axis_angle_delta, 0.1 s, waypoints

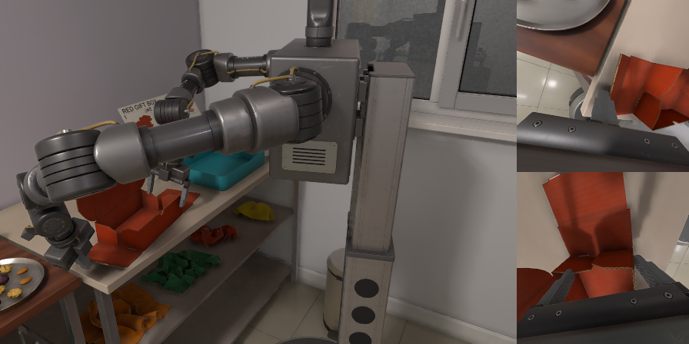R 513 -78 61, 26 2 -97, -96 10 -25, 108. L 574 271 41, 5 -41 -91, -10 -91 40, 0. Base. Camera -32 982 649, 20 -89 -40, -98 -22 -1

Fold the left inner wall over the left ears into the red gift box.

right position: 0.7 -0.1 -1.4; rotation: 0.50 0.83 -0.24 0.9; gripper: 10.6
left position: 0.0 -2.9 0.6; rotation: -0.97 -0.19 0.16 9.3
base: 0.0 0.0 0.0
